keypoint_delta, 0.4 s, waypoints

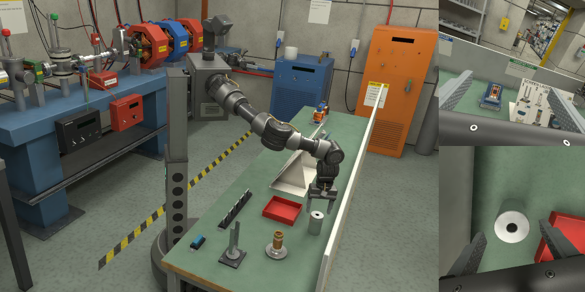R 472 890 1246, -1 100 0, -100 -1 6, 78. L 289 525 2301, 85 7 -53, -51 -14 -85, 110. Base. Camera 1009, 2 44 90, 100 -5 0

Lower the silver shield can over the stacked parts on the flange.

R498545501504498502504500500 L500500500 B500500500
